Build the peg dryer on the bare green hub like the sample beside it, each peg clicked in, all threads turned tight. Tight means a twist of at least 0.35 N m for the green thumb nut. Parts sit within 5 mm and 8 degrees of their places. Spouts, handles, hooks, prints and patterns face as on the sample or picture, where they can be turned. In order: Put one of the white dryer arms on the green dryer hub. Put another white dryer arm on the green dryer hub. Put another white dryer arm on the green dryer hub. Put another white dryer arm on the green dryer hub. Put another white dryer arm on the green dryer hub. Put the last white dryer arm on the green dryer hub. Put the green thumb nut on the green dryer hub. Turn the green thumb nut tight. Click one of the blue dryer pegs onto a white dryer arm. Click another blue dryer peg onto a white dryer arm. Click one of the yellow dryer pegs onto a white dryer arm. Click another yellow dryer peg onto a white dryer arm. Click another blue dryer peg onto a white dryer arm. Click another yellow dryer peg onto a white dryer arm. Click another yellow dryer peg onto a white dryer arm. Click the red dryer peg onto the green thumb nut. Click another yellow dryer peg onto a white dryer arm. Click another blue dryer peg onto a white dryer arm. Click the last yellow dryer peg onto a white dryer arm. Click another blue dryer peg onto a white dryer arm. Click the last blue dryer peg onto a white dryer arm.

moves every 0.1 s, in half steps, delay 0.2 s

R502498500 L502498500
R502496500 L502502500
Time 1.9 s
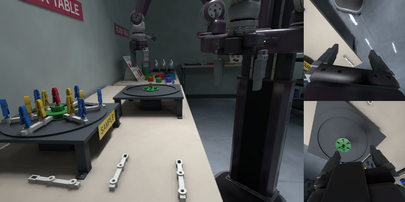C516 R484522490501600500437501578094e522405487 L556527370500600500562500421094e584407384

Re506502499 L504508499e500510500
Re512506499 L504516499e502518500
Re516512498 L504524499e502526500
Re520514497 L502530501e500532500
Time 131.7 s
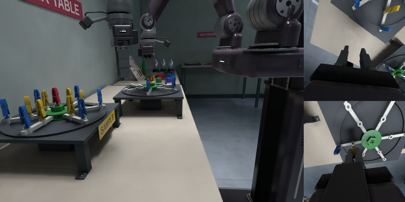C516 R496532463501600499509500600011e542421470 L479519382500600500472500596037e540429382

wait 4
R502500501
hold
hold
hold
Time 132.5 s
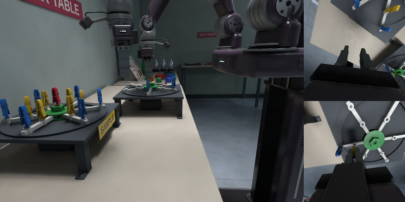C516 R496533463500600499509501600011e541422470 L479519382500600500472500596037e540429382

R504508501500498500500
R505516503
R505516503500498500500
R502508501
hold
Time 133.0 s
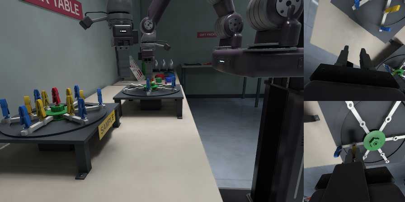C516 R496535463501600499508501600011e540423469 L479519382500600500472500596037e540429382

hold
hold
R502500500
R500504500
R500508500
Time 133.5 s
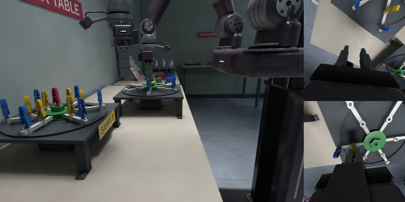C516 R496536463501600499508501600011e540423469 L479519382500600500472500596037e540429382

R500514500
R502520500
R502528500
R502536501
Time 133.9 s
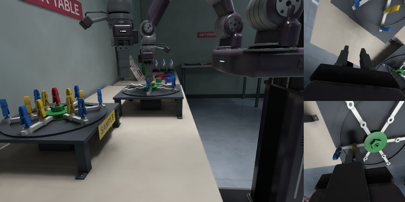C516 R496538463501600499508501600011e538425469 L479519382500600500472500596037e540429382

R498500500
hold
hold
hold
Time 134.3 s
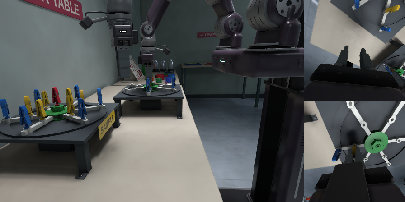C516 R496539463501600499508501600011e538426469 L479519382501600500472500596037e540429382

hold
hold
R502498501
R502496501
R502492500
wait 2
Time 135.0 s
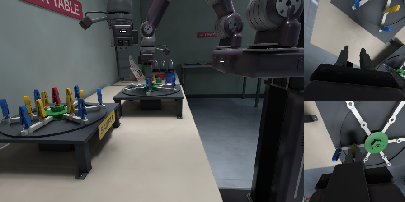C516 R496538463501600499508501600011e538425469 L479519382501600500472500596037e540429382

hold
hold
R502496501500500500523
hold
hold
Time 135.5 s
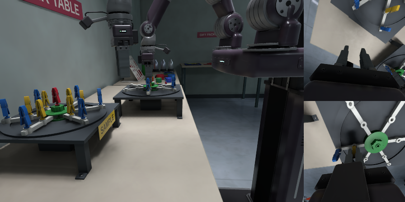C516 R496538463501600499508501600026e539425469 L479519382500600500472500596037e540429382

hold
R500498500
R500488500
R502472501
R505454505
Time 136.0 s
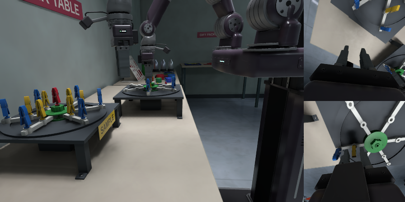C516 R496537463501600499508501600034e539424469 L479519382501600500472500596037e540429382

R511448514
R520466532
R529490553
R538512573
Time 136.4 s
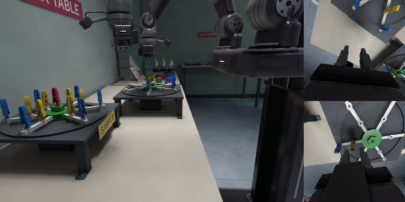C516 R498528466500600499508501600034e544419472 L479519382500600500472500596037e540429382

R547524588
R551528597
R554530598
R554532598
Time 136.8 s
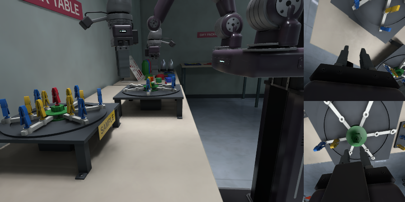C516 R506532483500600498508502600034e547418481 L479519382501600500472500596037e540429382

R554532598
R551530597
R552530599504502499500
R554532598
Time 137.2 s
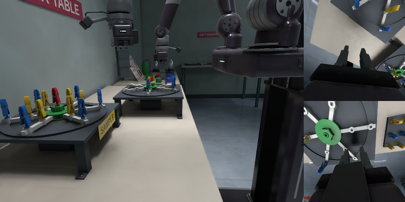C516 R517539504500600498508502600034e549420493 L479519382500600500472500596037e540429382

R554532598
R552532599
R551532597
R546532584
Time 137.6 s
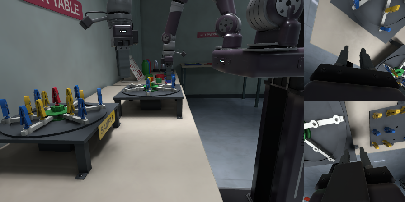C516 R528546524500600498509502600034e551425507 L479519382500600500472500596037e540429382

R540534573
R526544551
R516554531
R507558513
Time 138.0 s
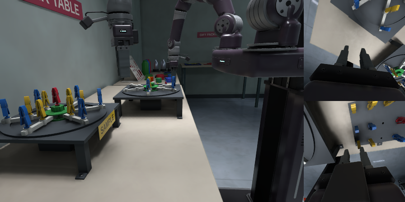C516 R536554539500600498509502600034e554432519 L479519382500600500472500596037e540429382

R503552503
R502532500
R502512500
R501502498
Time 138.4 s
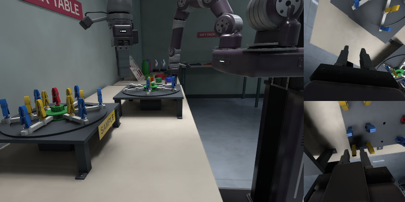C516 R536564541501600499509501600034e551440524 L479519382500600500472500596037e540429382

hold
hold
hold
hold
hold
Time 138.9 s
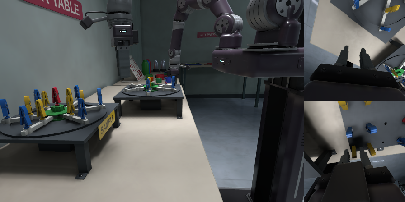C516 R536565541501600499509501600034e551441524 L479519382500600500472500596037e540429382

R501496498
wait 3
R501498498500500500466
hold
hold
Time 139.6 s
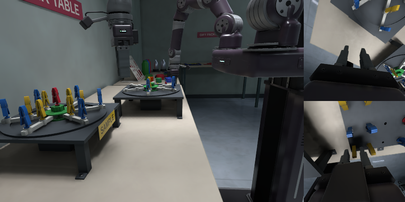C516 R536565541501600499509501600034e551441524 L479519382500600500472500596037e540429382

hold
R502494500
R502486500
R498470492500494500500
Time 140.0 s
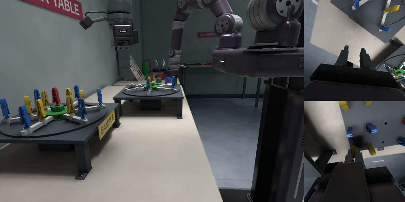C516 R536565541501600499509501600011e551440523 L479519382500600500472500596037e540429382

R496452482500486500500
R492436467500478500500
R487426452500472500500
R482424439500466500500
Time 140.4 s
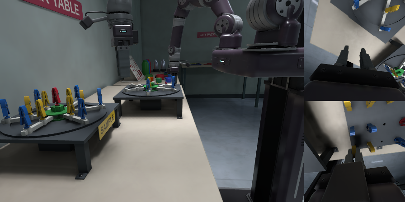C516 R535557539501600499502501600011e553432518 L479519382501600500472500596037e540429382

R479424429498462500500
R477434421498462500500
R476448413498462500500
R471462404498460499500
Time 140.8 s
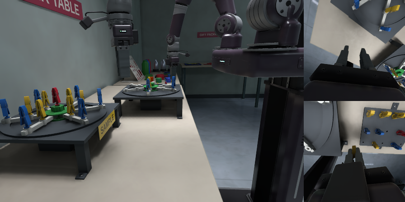C516 R531542526500600500478500597011e555420504 L479519382501600500472500596037e540429382

R469474401498460499500
R468482399498462500500
R467484395498462500500
R467484395496460501500
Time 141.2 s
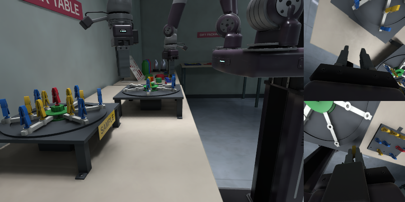C516 R525534506501600501451500587011e555415491 L479519382500600500472500596037e540429383

R467486395496460501500
R470490398496462501500
R472494406498466500500
R479500427498474500500
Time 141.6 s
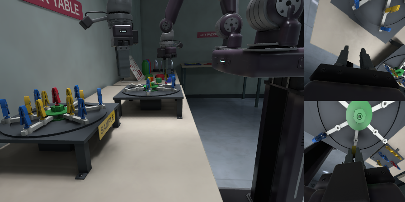C516 R518531485501600501429500570011e553414479 L479519382500600500472500596037e540429383

R485506452498482500500
R493510477
R498508492498496500500
hold
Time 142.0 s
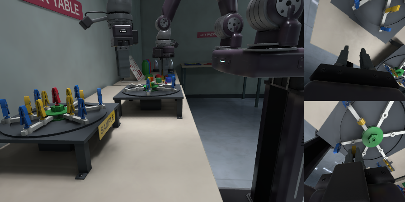C516 R513532471501600501418501557011e551416474 L479519382500600500472500596037e540429383

hold
hold
hold
hold
R502500501
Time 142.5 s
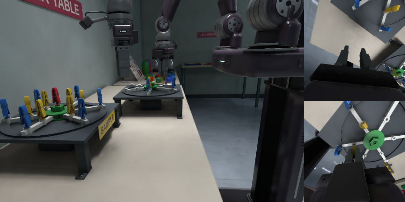C516 R513533471501600500418501557011e550416474 L479519382500600500472500596037e540429382

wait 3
R502506501500502500500
R504512501500504500500
R504512501
R502506500
R500502500
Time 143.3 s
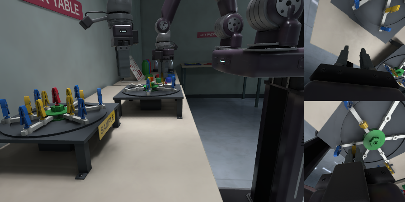C516 R514535471501600500419501558011e549417474 L479519382500600500472500596037e540429382

hold
hold
R502500500
R502502500
R502508500
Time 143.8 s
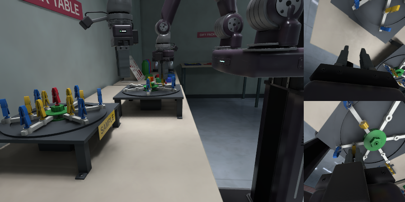C516 R513536471501600500419501558011e549418474 L479519382500600500472500596037e540429382

R500514500
R500520500
R502528500
R502534501
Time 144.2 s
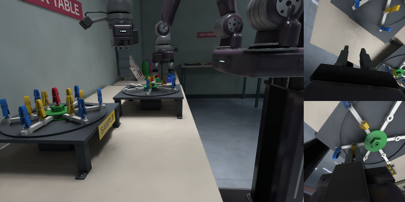C516 R513538471501600500419501558011e547419473 L479519382500600500472500596037e540429382

R502534501
R502536501
R502538501
hold
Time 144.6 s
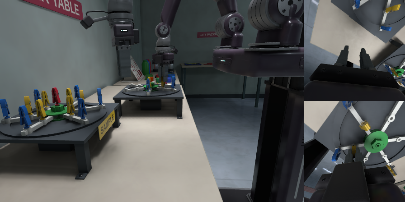C516 R513539471501600500419500558011e546420473 L480519382500600500472500596037e540429383

hold
R502520501
R502504501
R502498501500498500500
R503494503500494500500
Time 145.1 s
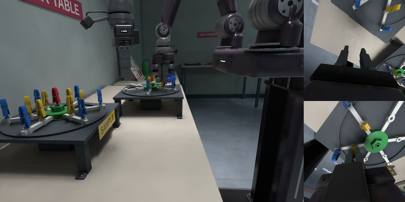C516 R513539471501600500419501558011e546420473 L479519382500600500472500596037e540429382

hold
R502494501
hold
hold
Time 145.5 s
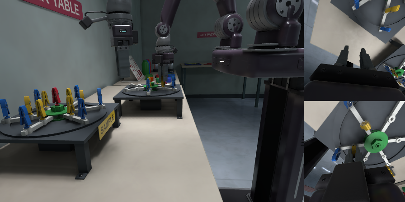C516 R513538471501600500417501556011e547419474 L479519382500600500472500596037e540429382

hold
R502498500500500502523
hold
R502498501500500500500
hold
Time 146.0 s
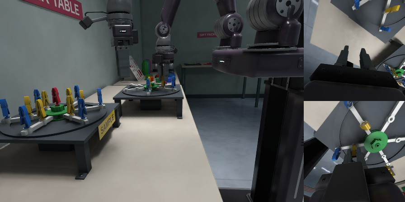C516 R513538471501600500417501556034e547419474 L479519382500600500472500596037e540429382

R502494500
R502480500
R503462503500504500500
R504446507500510500500
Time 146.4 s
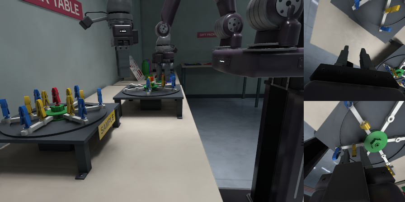C516 R513536471501600500417501556034e548418474 L479519382501600500472500596037e540429382

R505452521500516500500
R506474542500522500500
R509500566500528500500
R512520586500534500500
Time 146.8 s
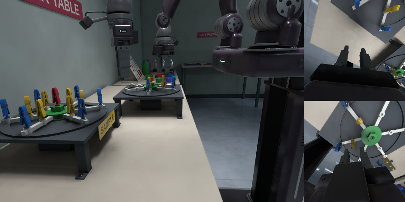C516 R514528476501600500424501565034e554413477 L479519382500600500472500596037e540429382

R514530597502538500500
R513534602502540500500
R514538604502540500500
R516540603502540500500
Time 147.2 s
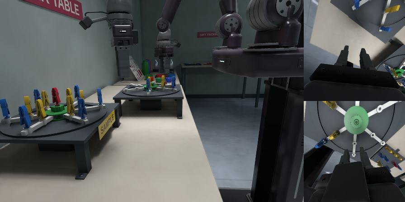C516 R516533495501600499443501582034e552416487 L479519382500600500472500596037e540429382

R513538602502540500500
R514536604502540500500
R514538604502540501500
R513540602502540501500
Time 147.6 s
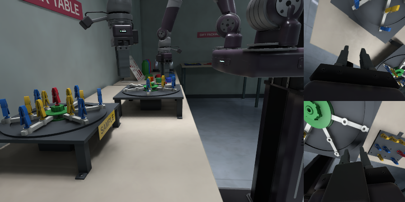C516 R519541516501600498469502595034e548422501 L479519382500600500472500596037e540429382

R512538596502538500500
R512538586504534499500
R509544564504528499500
R505554540502522501500
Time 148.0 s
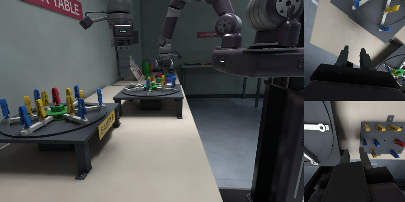C516 R521549536501600498496502600034e548431514 L479519382500600500472500596037e540429382

R503558520502516501500
R502558508
R502544501502504500500
R502522500
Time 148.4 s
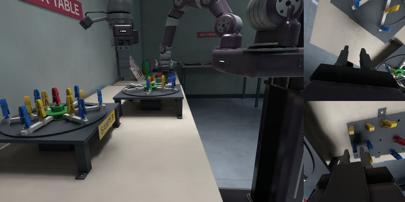C516 R522561542500600499508501600034e545441521 L479519382500600500472500596037e540429382

R501506498
hold
hold
hold
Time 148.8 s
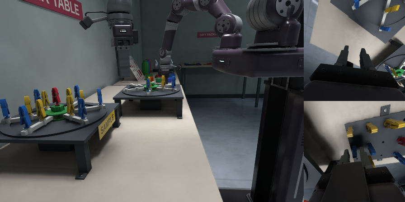C516 R522565542501600499509501600034e544443521 L479519382500600500472500596037e540429382

hold
R502498500500500500466
hold
hold
hold
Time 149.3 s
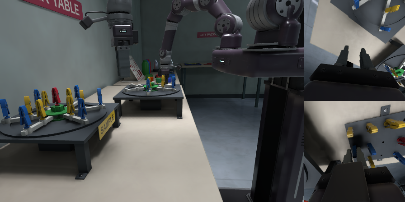C516 R522565542501600499509501600011e544443521 L479519382500600500472500596037e540429382

hold
R500490498
R499478496500502502500
R495456487500508500500
R486438476498516500500
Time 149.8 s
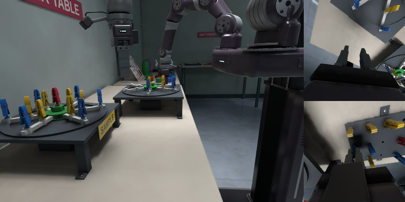C516 R522563542501600500509500600011e544442521 L479519382500600500472500596037e540429382

R474426459498524500500
R463422445500528500500
R456422436500530500500
R453424431498532500500
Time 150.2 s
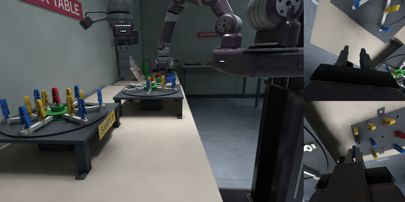C516 R516548535500600500525500597011e545431512 L479519382500600500472500596037e540429382

R449432424496534501500
R444446419498534500500
R441464413498534500500
R435480408498532500500
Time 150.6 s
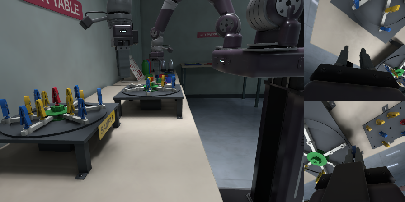C516 R506535519500600500547500588011e545423500 L479519382500600500472500596037e540429383

R433488405496532501500
R433490405499534502500
R435492404499534502500
R432492403498534500500
